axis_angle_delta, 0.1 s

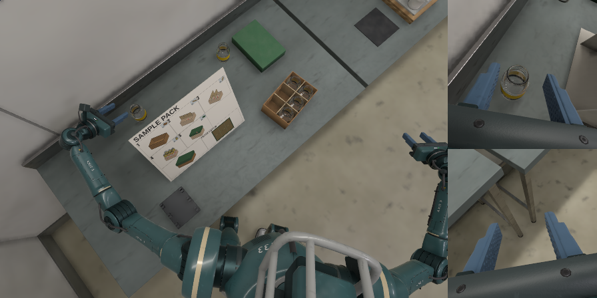R 585 -480 170, 75 14 -65, 21 -98 2, 55. L 483 643 174, 76 -34 -56, -40 -92 1, 55. Base. Camera 202 185 1121, 21 4 -98, 18 -98 0

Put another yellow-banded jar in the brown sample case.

right position: 0.0 0.0 0.0
left position: 0.1 0.0 -3.0; rotation: -0.01 0.05 1.00 1.1
base: 0.0 0.0 0.0
